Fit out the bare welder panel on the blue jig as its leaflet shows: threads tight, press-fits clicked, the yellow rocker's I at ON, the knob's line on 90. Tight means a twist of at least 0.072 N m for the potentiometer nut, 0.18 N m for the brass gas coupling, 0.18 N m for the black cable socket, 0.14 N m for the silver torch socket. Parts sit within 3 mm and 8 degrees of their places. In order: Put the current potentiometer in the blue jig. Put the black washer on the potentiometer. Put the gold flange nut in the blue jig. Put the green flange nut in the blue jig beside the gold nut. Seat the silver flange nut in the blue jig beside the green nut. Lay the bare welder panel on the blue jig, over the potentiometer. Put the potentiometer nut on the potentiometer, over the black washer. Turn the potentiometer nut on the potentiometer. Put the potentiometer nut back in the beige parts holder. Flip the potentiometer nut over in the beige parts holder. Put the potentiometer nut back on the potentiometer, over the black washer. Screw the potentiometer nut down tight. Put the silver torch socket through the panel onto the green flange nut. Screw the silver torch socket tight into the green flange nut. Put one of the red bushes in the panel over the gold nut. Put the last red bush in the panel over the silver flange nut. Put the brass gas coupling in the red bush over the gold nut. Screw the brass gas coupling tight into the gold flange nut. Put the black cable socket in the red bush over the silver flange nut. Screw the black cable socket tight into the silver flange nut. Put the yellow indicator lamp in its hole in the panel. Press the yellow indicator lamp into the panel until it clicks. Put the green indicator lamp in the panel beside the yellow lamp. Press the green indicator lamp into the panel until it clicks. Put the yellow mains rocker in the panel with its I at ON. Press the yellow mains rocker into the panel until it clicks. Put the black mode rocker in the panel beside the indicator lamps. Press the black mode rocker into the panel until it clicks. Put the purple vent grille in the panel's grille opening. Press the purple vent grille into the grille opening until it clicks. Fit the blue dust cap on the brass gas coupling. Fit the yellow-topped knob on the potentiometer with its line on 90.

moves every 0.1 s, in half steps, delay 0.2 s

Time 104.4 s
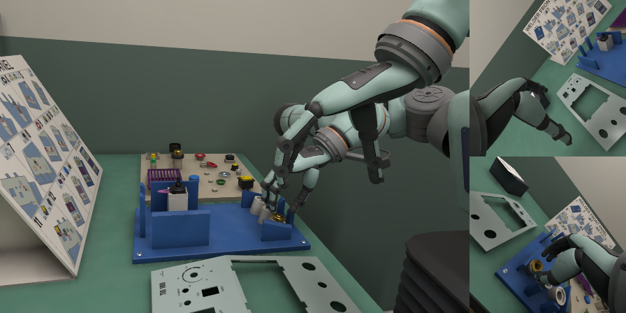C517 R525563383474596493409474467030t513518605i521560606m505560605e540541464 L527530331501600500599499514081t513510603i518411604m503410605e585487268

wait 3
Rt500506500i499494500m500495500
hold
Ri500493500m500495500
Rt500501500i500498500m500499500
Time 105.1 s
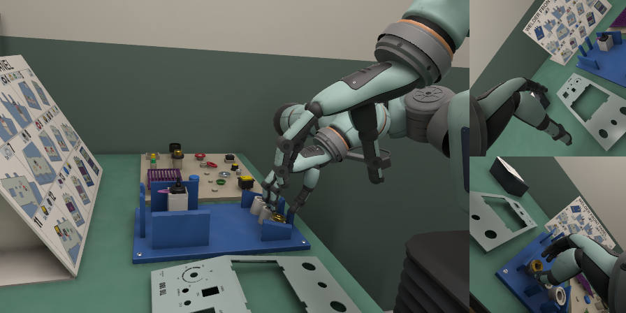C517 R526563383474596493409474467028t513519605i520559606m505560605e540541464 L527530331501600500599499514081t513510603i518411604m503410605e585487268

Rt500504499i500497499m500497499
Rt500501500i500499500m500497500
Rt500503499i500497499m500498499
Rt501507498i499496499m500497499
R502498500t500501500i500499500m500499500
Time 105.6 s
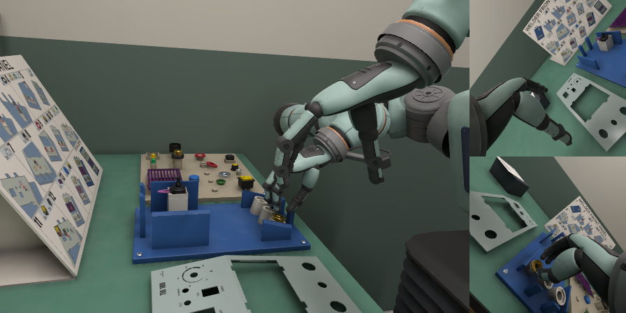C517 R526563383474596493409474467015t513525604i520553605m505554605e540541464 L527530331501600500599499514081t513510603i518411604m503410605e585487268

R500504498t500504499i500498499m500497499
R500506498t500507498i500496499m500496499
R500504498502500500500t499498501i500502501m500501501
R502502500i500503501
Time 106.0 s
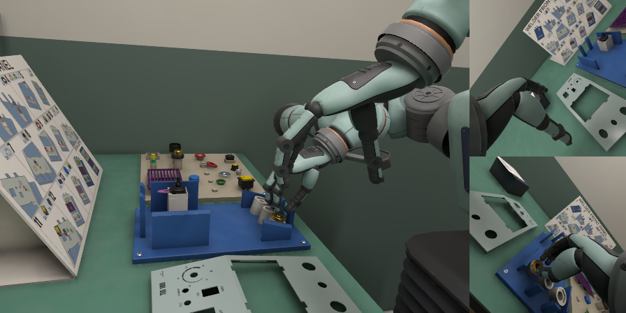C517 R525564382474596493409474467010t513528604i520550605m505551605e540542464 L527530331501600500599499514081t513510603i518411604m503410605e585487268

R502500500
Rt500497501
R502498502
hold
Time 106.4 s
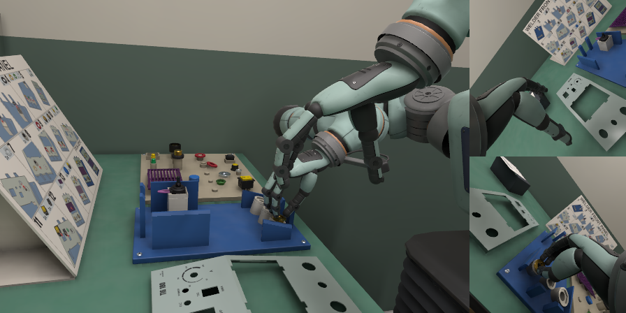C517 R525565382475597494409474467012t512528604i520551605m505552605e540543464 L527530331501600500599499514081t513510603i518411604m503410605e585487268

hold
hold
R502498500500496500500
R502498500506474501500
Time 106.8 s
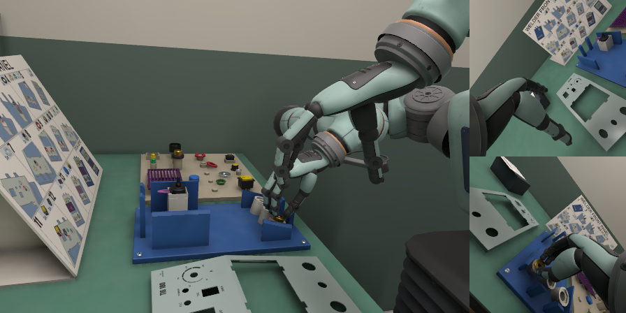C517 R525565382475597494409474467013t512526605i520552605m505552605e541543464 L527530331501600500599499514081t513510603i518411604m503410605e585487268

R502496502513450503500
R502496502515438505500
R502496500515436505500
R502496500515436505500
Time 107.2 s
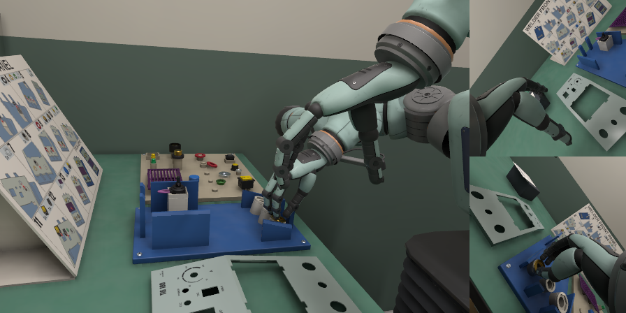C517 R525565382475597494417476449013t512526605i520552605m505552605e543543469 L526530331501600501599499514081t513510603i518411604m503410605e585487268

R502496500515436503500
R502496500515436503500
R502496500515436505500e504494509
R502496500517436505500
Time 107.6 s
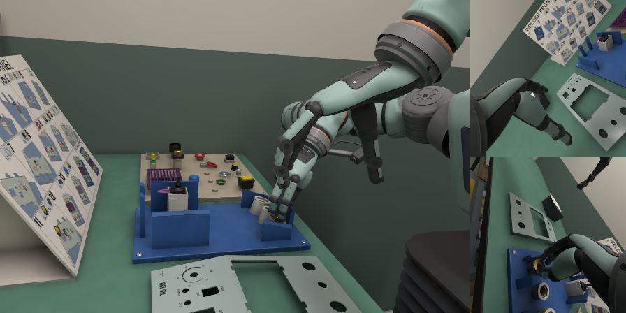C517 R525565382475597494452482414013t512526605i520552605m505552605e547541477 L527530331501600500599499514081t513510603i518411604m503410605e585487268

R500496500517438503500
R500496502517438503500
R502496500515438505500
R502498500515438505500
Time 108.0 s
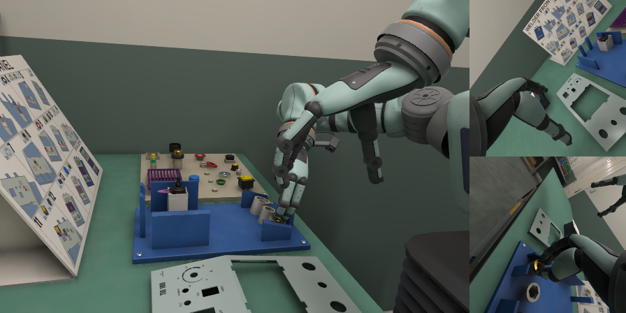C517 R525565382475597494498494400013t512526605i520552605m505552605e547539478 L526530331501600500599499514081t513510603i518411604m503410605e585488268

R502498500515440503500
R502496500511464502500
R502496500504488501500
hold
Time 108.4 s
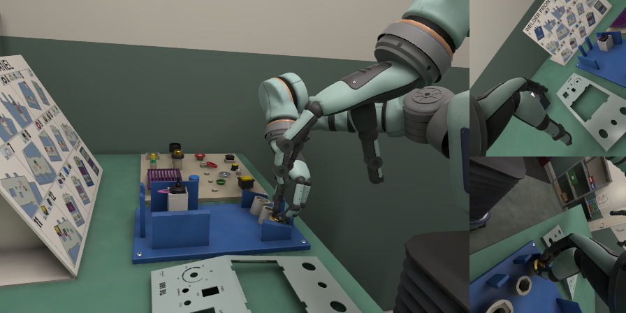C517 R525565382475596493544505410013t512526605i520552605m505552605e543537472 L526530331501600500599499514081t513510603i518411604m503410605e585487268

hold
R504494501t500498500i500502500m500502500
R504490501t500493500i500507500m500507500
R504486501
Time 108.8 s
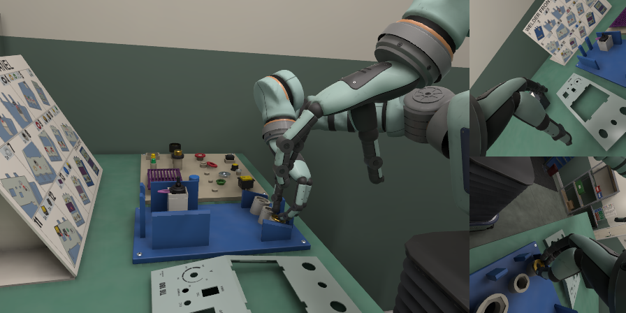C517 R525565382475597494549507413013t512526605i520552605m505552605e543537471 L527530331501600500599499514081t513510603i518411604m503410605e585487268

R504486501
R504488501
R504492501
hold
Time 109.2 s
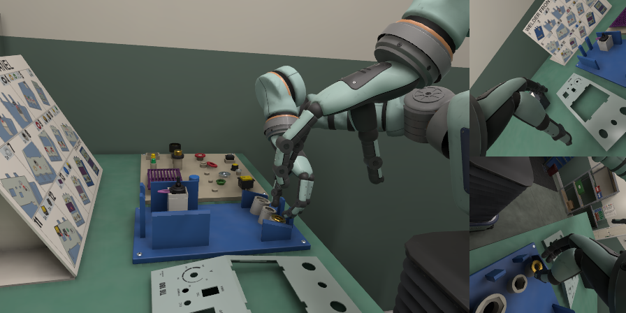C517 R525563382475596494549507413026t512520605i520558605m505559605e543536471 L527530331501600500599499514081t513510603i518411604m503410605e585487268

R502496500
hold
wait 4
R489494525499510496500t500497500i500503500m500502500
R474490552498522492500
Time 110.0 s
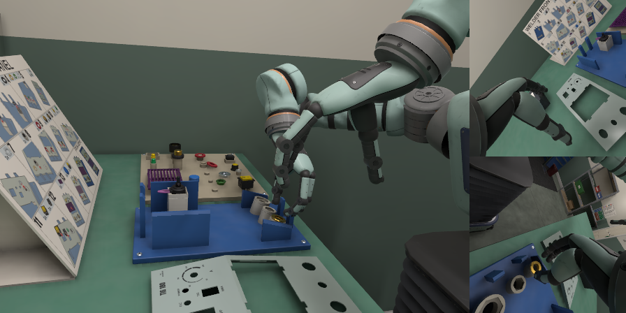C517 R526562382475597494549507413027t512519605i520559605m505559606e543535471 L527530331501600500599499514081t513510603i518411604m503410605e585487268

R465488568498528490500m500502500
R458488576500532490500
R455492581500534488500
R457492580500534488500
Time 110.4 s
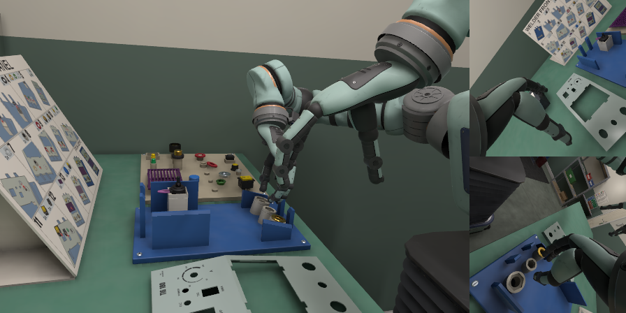C517 R519561394480598496534503406032t512517605i520562605m505561606e547533479 L527530331501600500599499514081t513510603i518411604m503410605e585487268

R457496580500534490500
R457500578498534490500
R457504578498534488500
R457506578500534488500
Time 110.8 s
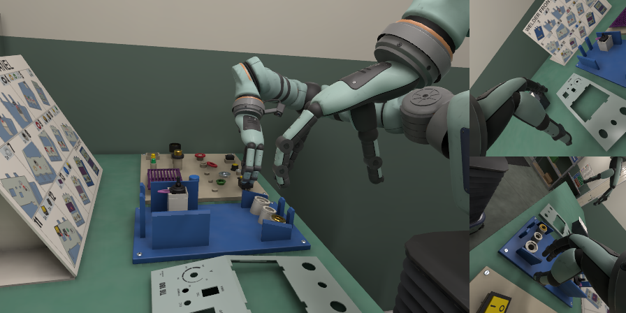C517 R509560412488599499508500400032t512517605i520562605m505561606e555530489 L526530331501600500599499514081t513510603i518411604m503410605e585488268

R461508571500530490500
R468508562500526492500
R477504546501520494500
R485500528501514496500
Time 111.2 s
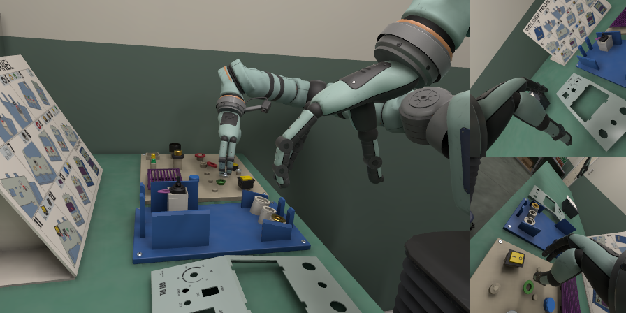C517 R500562429497600500484499401032t512517605i520562605m505561606e561529494 L526530331501600500599499514081t513510603i518411604m503410605e585488268

R493498514
R499498506
R500498502500502502500
hold
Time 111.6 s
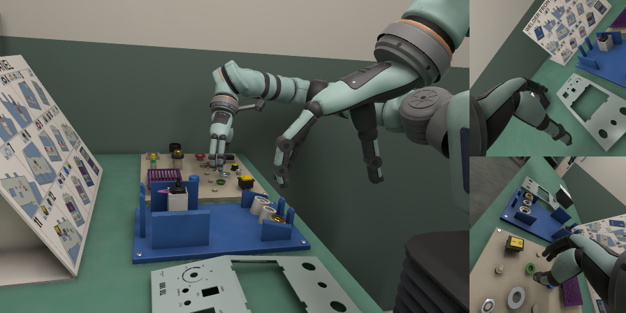C517 R497563434500600500476500403032t512517605i520562605m505561606e562528495 L526530331501600500599499514081t513510603i518411604m503410605e585487268

R504496499500500500500
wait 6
R502496498
hold
hold
R505512497
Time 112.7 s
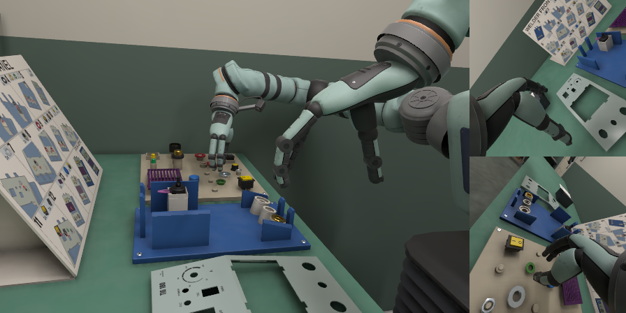C517 R497563434500600500475500403032t512517605i520562605m505561606e562528495 L526530331501600500599499514081t513510603i518411604m503410605e585487268

R509528496
R509530496
R504526499
R502518500
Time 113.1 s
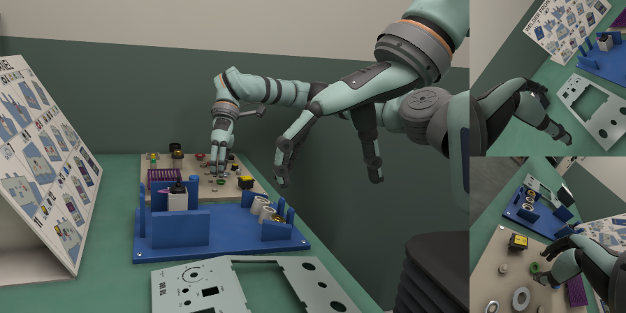C517 R498567434500600500475500403032t512517605i520562605m505561606e563529496 L526530331501600500599499514081t513510603i518411604m503410605e585487268

R502512500
R502508500
R502504500
hold
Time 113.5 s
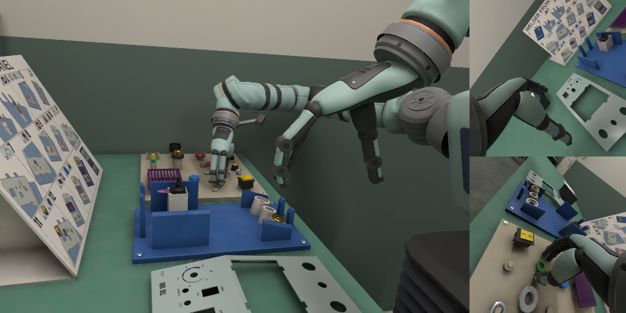C517 R498572434500600500475500403032t512517605i520562605m505561606e563532496 L526530331501600500599499514081t513510603i518411604m503410605e585487268

R504498499
Rt501500500
R502498500
Rt501504500i500497500m500497500
Rt500506500i500495500m500495500
Rm500495500
Rt500505500i500495500m500495500
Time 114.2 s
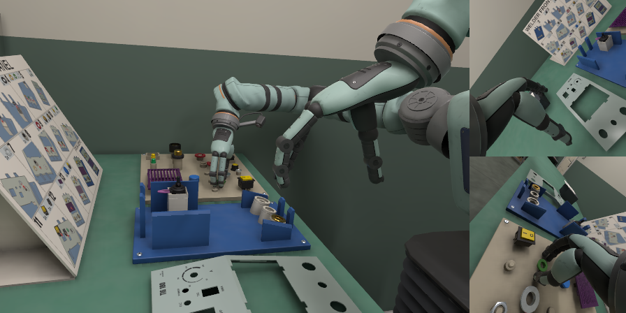C517 R498572434500600500475500403032t512517605i520561605m505561605e563532496 L527530331501600500599499514081t513510603i518411604m503410605e585488268

Rt500505500i500495500m500495500
Rt500505500i500495500m500495500
Rt500506500i500495500m500494500
Rt500501500i500499500m500494500
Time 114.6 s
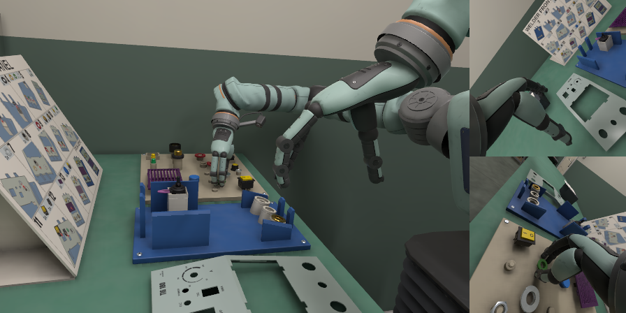C517 R498572434500600500475500403021t513522605i520555605m505555605e563532496 L527530331501600500599499514081t513510603i518411604m503410605e585488268

Rt500506498i500498499m500498499
Rt501512497i499496499m500497498
Rt502517495i499494498m500496497
Rm500495497
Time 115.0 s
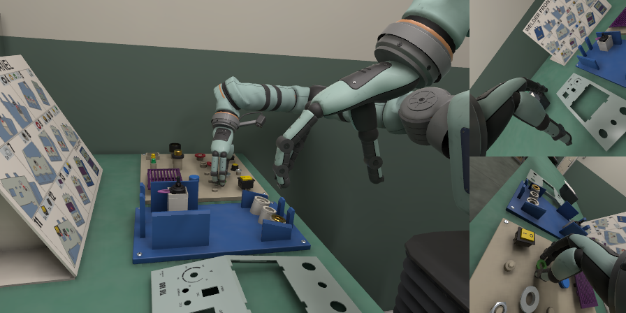C517 R498572434500600500475500403017t513522605i520553605m505551606e563532496 L527530331501600500599499514081t513510603i518411604m503410605e585488268

Rt501515495i499492497m499494497
R502492498
R502486498t501514496
R502478500
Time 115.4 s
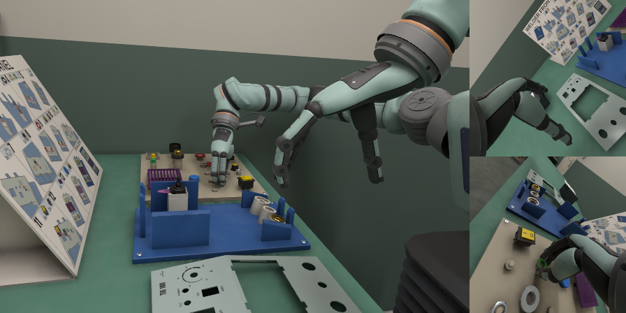C517 R498572434500600500475500403014t513525604i520553605m506551605e563532496 L527530331501600500599499514081t513510603i518411604m503410605e585488268

R505474495
R521466471499500506500
R534460446498500511500
R543462432497500513500
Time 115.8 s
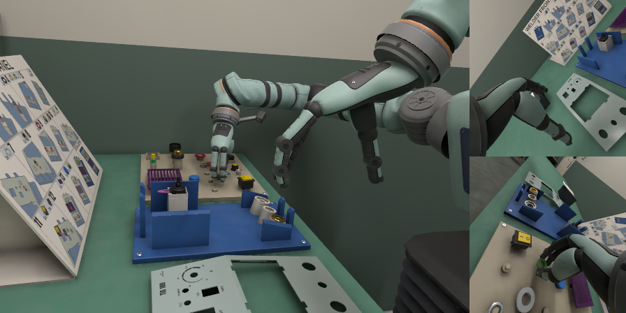C517 R498569434500600500475500403014t512525604i520553605m505551605e563531496 L526530331501600500599499514081t513510603i518411604m503410605e585487268

R548468425497500513500
R551478420495498513500
R552486416495498513500
R551496418497500513500
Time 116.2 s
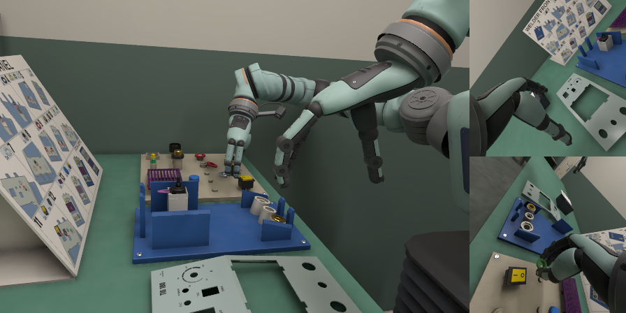C517 R506562420491600499475496403014t512525604i520553605m505551605e563528496 L527530331501600500599499514081t513510603i518411604m503410605e585487268

R549502421497500513500
R543510432496500511500
R534514446496500509500
R525514464497498507500
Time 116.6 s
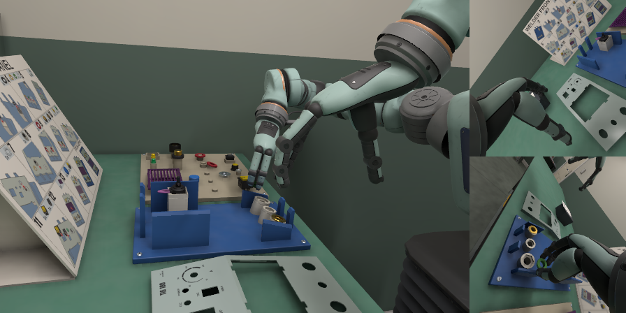C517 R517561402480598496476491403014t512525604i520553605m505551605e558529492 L526530331501600500599499514081t513510603i518411604m503410605e585487268

R516508478497498505500
R510504488t502514496i498491497m500495498
R507502494
hold
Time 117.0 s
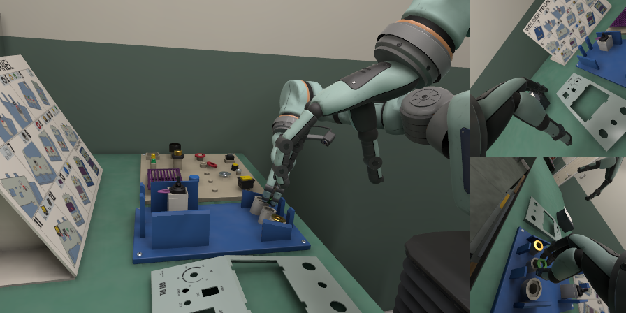C517 R522564393475597494477488403014t512525604i520553605m505551605e555533488 L526530331501600500599499514081t513510603i518411604m503410605e585487268

hold
R502496500
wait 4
R500500500
R496504501502502498500
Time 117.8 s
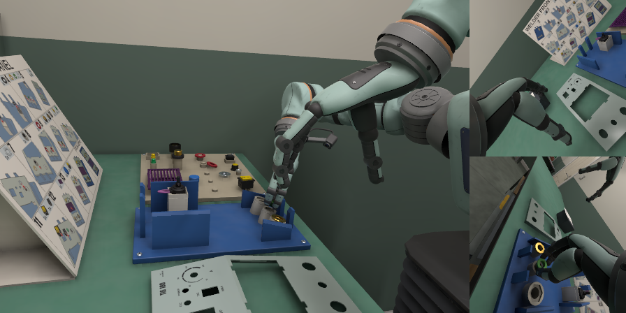C517 R522565392475597493477488403014t512525604i520553605m505551605e554534488 L526530331501600500599499514081t513510603i518411604m503410605e585487268

R498504500
R500504498
hold
hold
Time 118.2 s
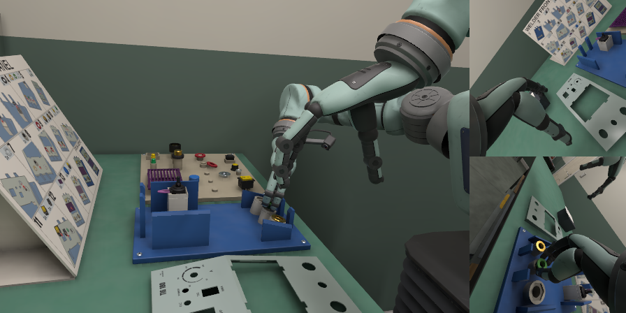C517 R522566392476597494476489404014t512525604i520553605m505551605e554534488 L526530331501600500599499514081t513510603i518411604m503410605e585488268

hold
Rt501507498i499495498m500498499
Rt499500500i500499500m500499500
Rt500499500i500501500m500501500
Rt500499500i500502500m500502500
Rt500499500i500503500m500503500
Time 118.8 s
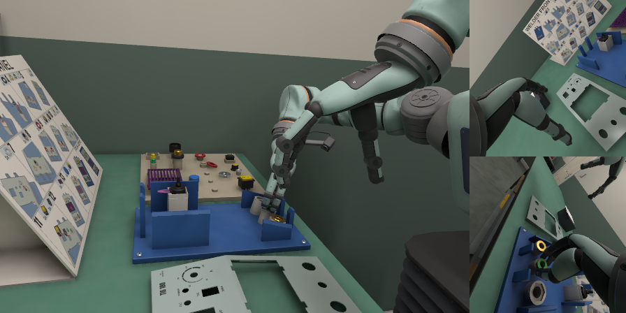C517 R522566392476597494476488404015t512524605i520553605m505551605e554535488 L527530331501600500599499514081t513510603i518411604m503410605e585487268

Rt500498500i500503500m500503500
Rt501496500i500504500m500505500
Rt501497500m500505500
hold
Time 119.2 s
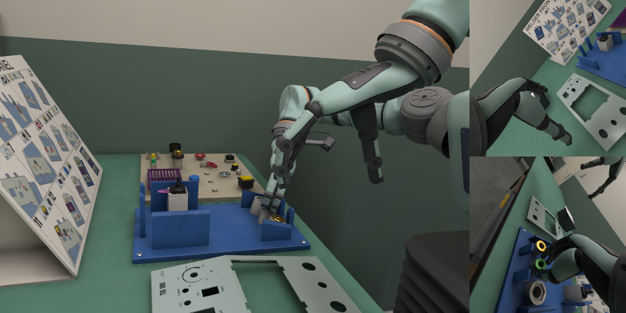C517 R522566392476597494476488404020t512523605i520556605m505554605e554535488 L526530331501600500599499514081t513510603i518411604m503410605e585487268

Rm501502500
R502494502
R504488501
R506484501
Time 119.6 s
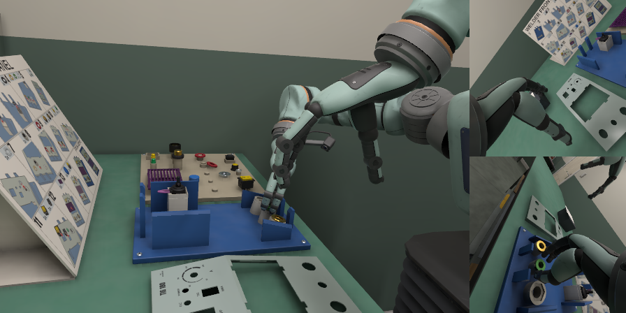C517 R522566392476597494476488404027t513520605i520559605m505559605e554535488 L526530331501600500599499514081t513510603i518411604m503410605e585487268

R506484501
R504486499
R504488499
hold
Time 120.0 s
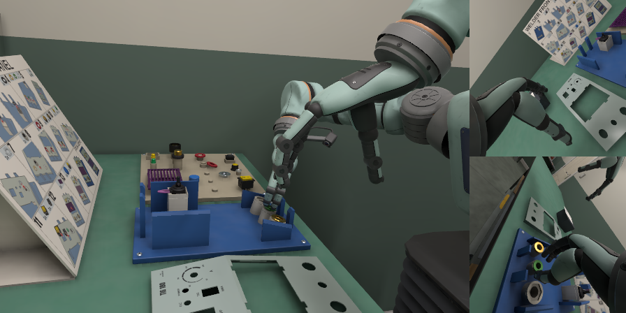C517 R522564392476597494476488404027t513520605i520559605m506559605e554533488 L527530331501600500599499514081t513510603i518411604m503410605e585487268

hold
R502496502
hold
hold
hold
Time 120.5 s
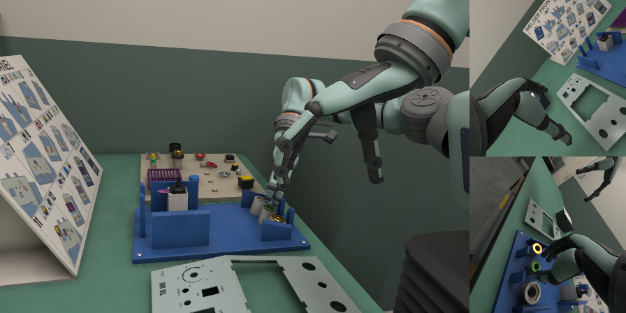C517 R523563392476597494476488404027t513520605i520559605m506559605e554532488 L526530331501600500599499514081t513510603i518411604m503410605e585488268

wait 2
R490492522500494498500t500495500i500505500m500506500 L508518511500498500500t500499500i500501500m500501500
R479488547501490494500t500494500 L513540522500496500500
R471486569504488491500 L512558530500494500500
R466488582506486491500i500502500 L515570536500492500500
R462492585504484491500 L518574537500492500500
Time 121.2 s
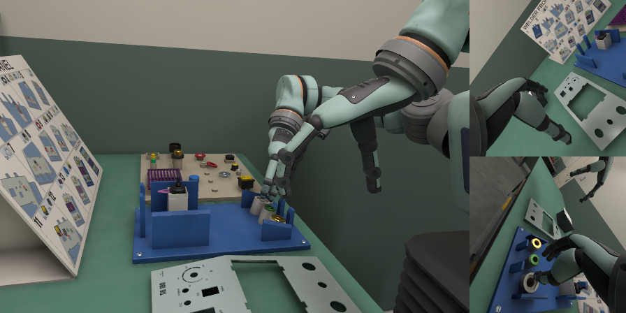C517 R520562397478597494480489403034t513517605i520563605m506563605e557530491 L528535333501600500599499515081t513509603i518412604m503411605e583488269

R461498588506484489500 L518574537500494500500
R461500588506484489500 L515562532500494500500
R460504586506482489500 L511548524500494502500
R463506587506484491500 L509532516
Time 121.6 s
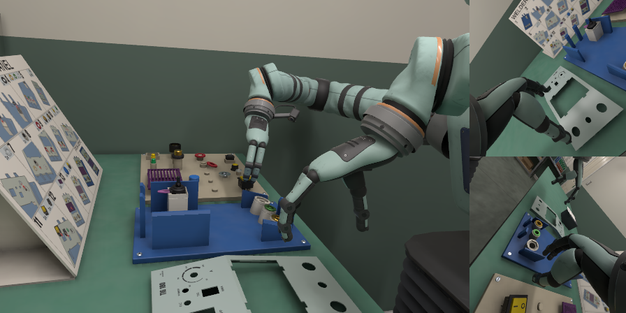C517 R512561416487599495491494401038t513514605i520564605m506565605e564527497 L531551342501600500598499521081t513509603i518412604m503411605e574491276

R464506585506484491500 L508520509500498500500
R468504574506486491500 L507510505
R475504558507488493500 L505504503
R483502538505492495500
